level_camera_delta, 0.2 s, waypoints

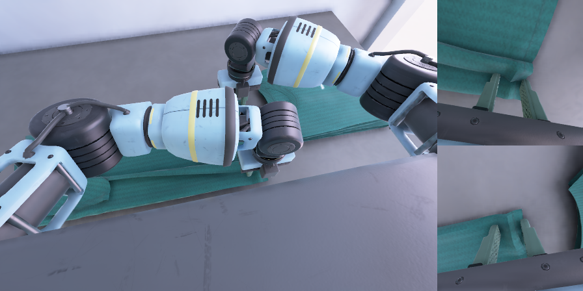R 56 485 396, 0 100 0, 98 0 21, 33. L 100 484 174, 1 100 1, 98 -1 19, 33. Base. Head -12 63. Camera 1252, 0 89 45, 100 0 0

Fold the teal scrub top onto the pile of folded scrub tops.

R497503499500500500493 L497503500500500500494 B500500500
